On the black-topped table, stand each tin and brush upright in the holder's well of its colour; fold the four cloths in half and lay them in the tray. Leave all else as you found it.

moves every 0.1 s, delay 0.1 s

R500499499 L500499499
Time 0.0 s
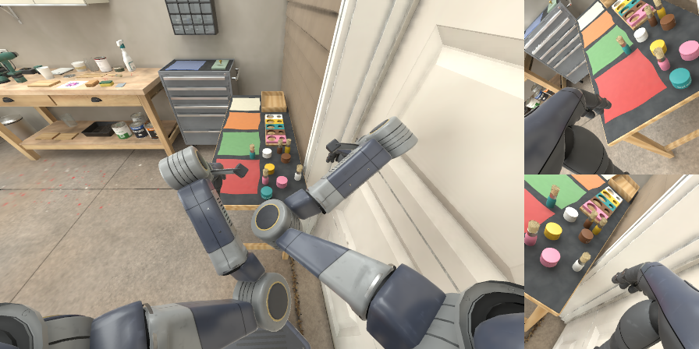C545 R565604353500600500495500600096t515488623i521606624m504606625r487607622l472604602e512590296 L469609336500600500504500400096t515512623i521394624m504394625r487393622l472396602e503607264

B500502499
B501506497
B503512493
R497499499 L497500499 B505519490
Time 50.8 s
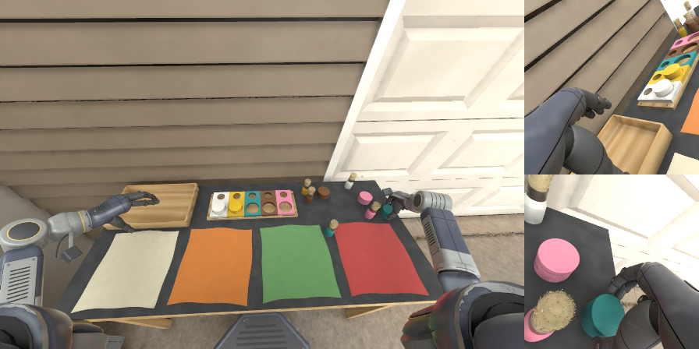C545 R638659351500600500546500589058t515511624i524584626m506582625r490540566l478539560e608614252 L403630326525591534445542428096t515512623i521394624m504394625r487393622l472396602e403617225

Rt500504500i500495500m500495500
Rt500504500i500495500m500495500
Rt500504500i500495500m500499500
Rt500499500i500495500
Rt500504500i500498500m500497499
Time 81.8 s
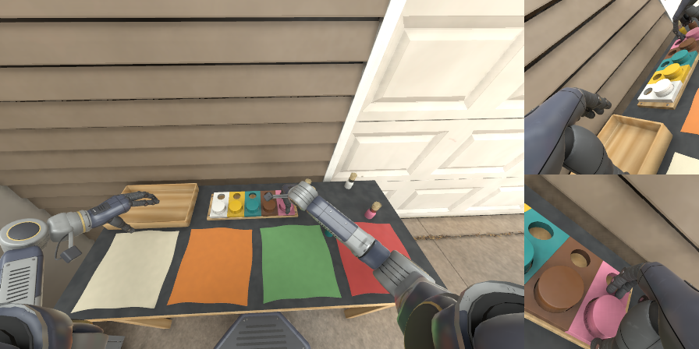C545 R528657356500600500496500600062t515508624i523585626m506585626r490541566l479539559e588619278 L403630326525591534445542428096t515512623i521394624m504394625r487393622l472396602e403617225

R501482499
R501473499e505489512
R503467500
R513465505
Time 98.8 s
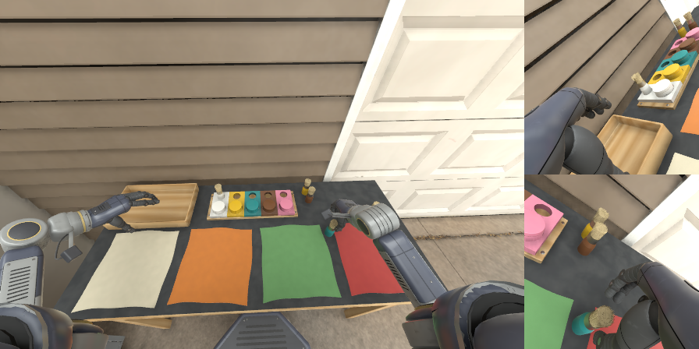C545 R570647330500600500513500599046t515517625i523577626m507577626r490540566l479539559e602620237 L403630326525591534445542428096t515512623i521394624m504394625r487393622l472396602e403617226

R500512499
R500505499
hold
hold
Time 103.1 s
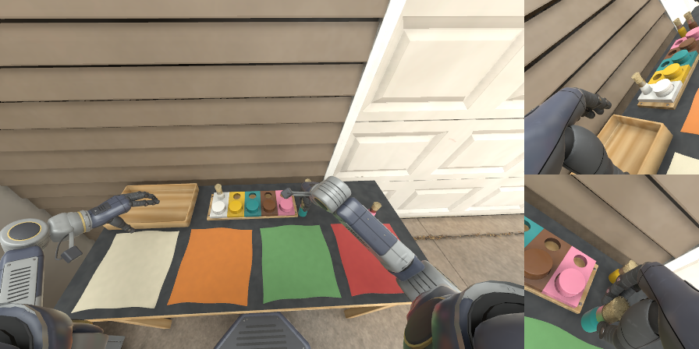C545 R540636343501600499503501600019t515529624i523562625m506562625r490542556l478541551e598616271 L403630326525591534445542428096t515512623i521394624m504394625r487393622l472396602e403617225

R460499523501494501500t500514496r499501499l500501500e480490536
R460499522501495501500e478488534
R461499523501495500500
R461499523500495500500
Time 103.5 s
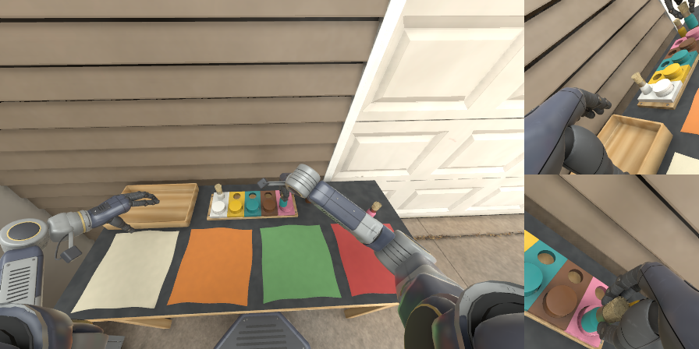C545 R520635354501600500494500600019t515529624i523562625m506562625r490543556l478542551e587609291 L403630326525591534445542428096t515512623i521394624m504394625r487393622l472396602e403617225

R461499523500495501500
R461499523501495501500
R461499523501495501500e471484523
R463500522501494500500e471484520
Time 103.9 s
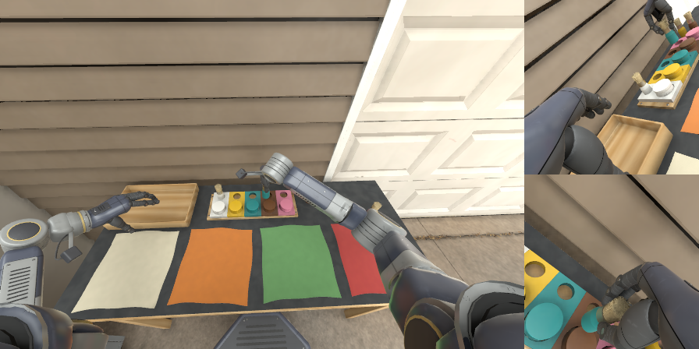C545 R504635363500600499487501599019t514529624i523562625m506562625r489543556l478542551e577605299 L403630326525591534445542428096t515512623i521394624m504394625r487393622l472396602e403617225

R467503520501495500500e473487515
R479512513501497501500e481495507
R491520506
R500520501
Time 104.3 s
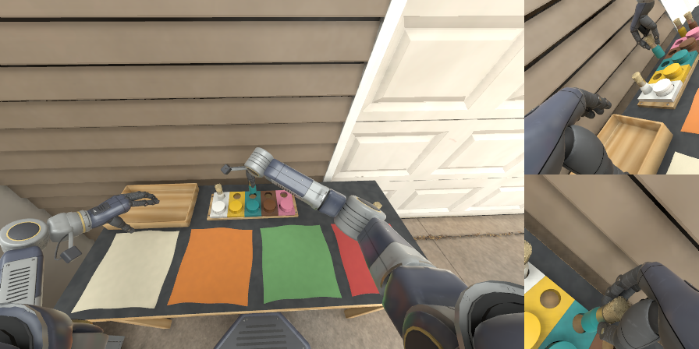C545 R492639370500600499481501598019t514529624i523562625m506562625r489543556l478542551e566599306 L403630326526591534445542428096t515512623i521394624m504394625r487393622l472396602e404617225

R502515499
R502508499
hold
hold
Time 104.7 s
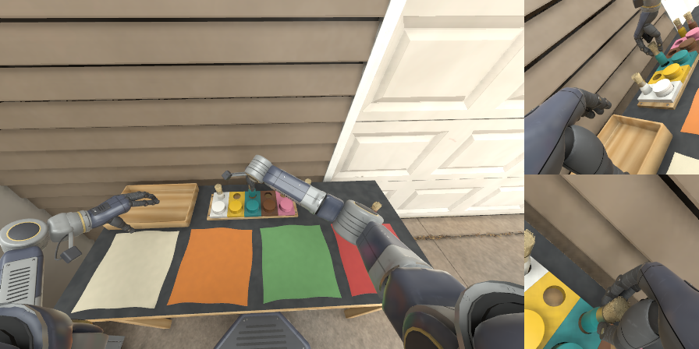C545 R492645371500600500481500598019t514529624i523562625m506562625r489543556l478542551e565602304 L403630326526591534445542428096t515512623i521394624m504394625r487393622l472396602e404617225

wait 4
R502499499
hold
hold
hold
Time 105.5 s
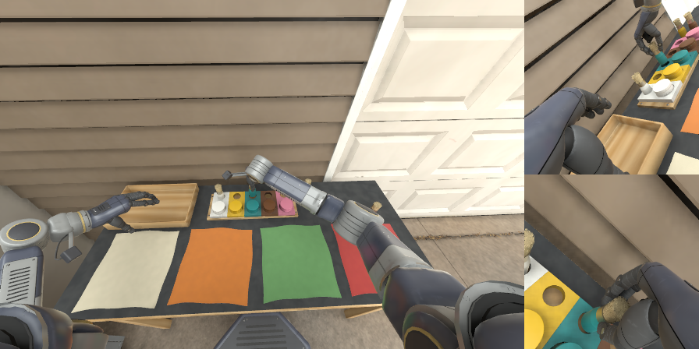C545 R492645371500600500481500598019t514529624i523562625m506562625r489543556l478542551e565602304 L403630326526591534445542428096t515512623i521394624m504394625r487393622l472396602e403617225

R501500499
R500502499
R500504499
R501504499
R501503499
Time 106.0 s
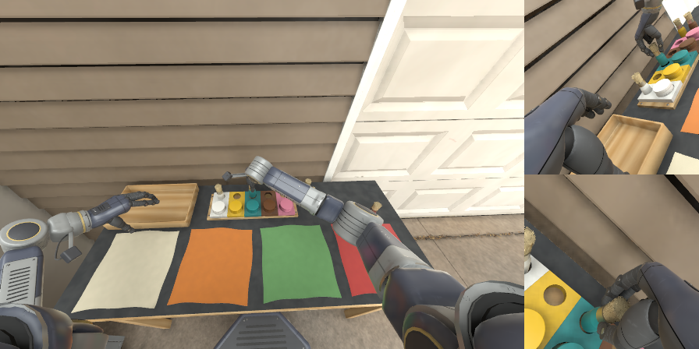C545 R492646371500600500481500598019t514529624i523562625m506562625r489543556l478542551e565603304 L403630326526591534445542428096t515512623i521394624m504394625r487393622l472396602e403617225

R501503499
R501503499
R501503499
R501503499
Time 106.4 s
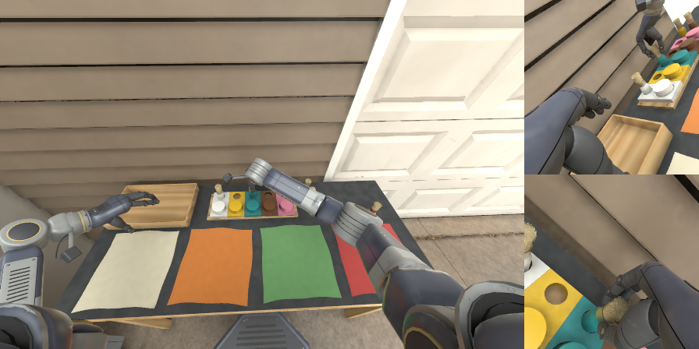C545 R492648371500600500481500598019t514529624i523562625m506562625r489543556l478542551e565603303 L403630326526591534445542428096t515512623i521394624m504394625r487393622l472396602e403617225

R501504499
R501504499
R501503499
R501502499
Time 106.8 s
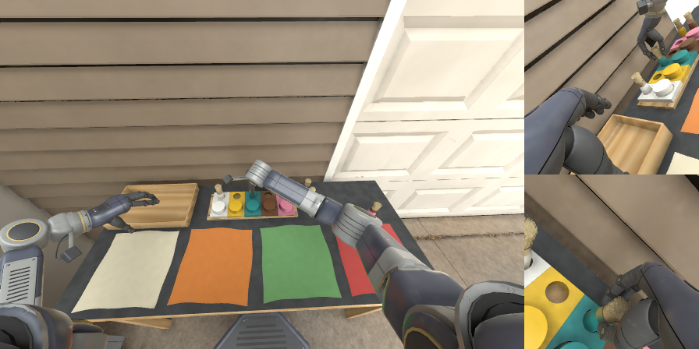C545 R492650371500600500481500598019t514529624i523562625m506562625r489543556l478542551e564604303 L403630326526591534445542428096t515512623i521394624m504394625r487393622l472396602e403617225

hold
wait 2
Rt500507499i499495499m500497499
Rt499500500i500499500m500499500
Rt500499500i500502500m500502500
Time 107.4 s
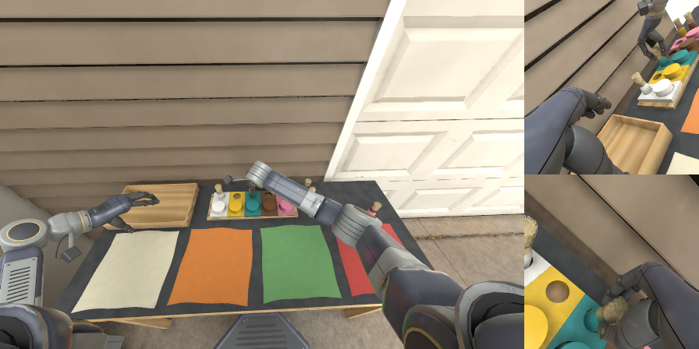C545 R492650371500600500481500598020t514528624i523562626m506562625r489543556l478542551e564604303 L403630326526591534445542428096t515512623i521394624m504394625r487393622l472396602e403617225

Rt500498500i500503500m500503500
Rt501497500i500504500m500504500
Rt501493500i500509500m500509500r500499502l500499501
Rt501490500i500511500m500511500r501497503l500500503
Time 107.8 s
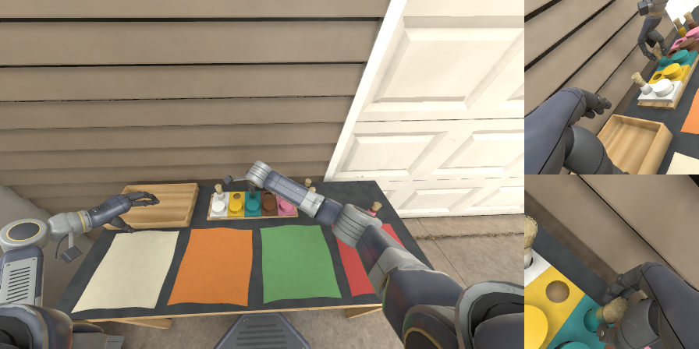C545 R492650371500600500481500598025t514525625i523565626m506565625r489543556l478542551e564604303 L403630326526591534445542428096t515512623i521394624m504394625r487393622l472396602e403617225

Rt500494500r500499505l500499503
Rr500499504l501498506
Rr500501505
Rr500499505l500500503
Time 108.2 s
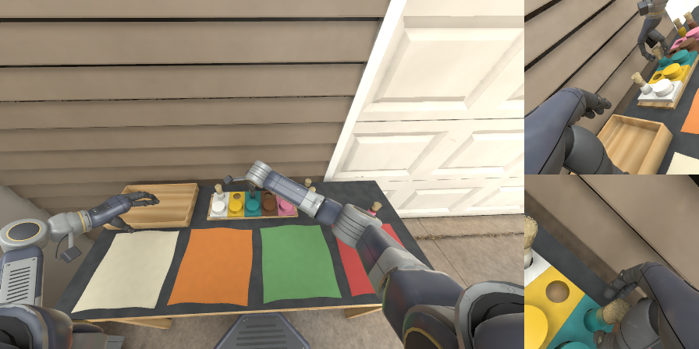C545 R492650371500600500481500598044t515517625i523576626m506576626r490541560l478540555e564604303 L403630326526591534445542428096t515512623i521394624m504394625r487393622l472396602e403617225

Rm501500500r500499504l500500502
Rr500500502
Rr500500501
Rl501500501
